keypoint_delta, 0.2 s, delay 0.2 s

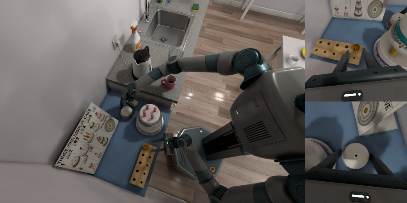R -192 1152 435, -27 91 -32, -77 0 64, 110. L 26 1071 155, -68 73 0, -1 0 100, 50. Base. Camera 1196, 2 91 42, 100 -2 0

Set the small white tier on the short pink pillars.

R500496501478499517522499481 B500500500
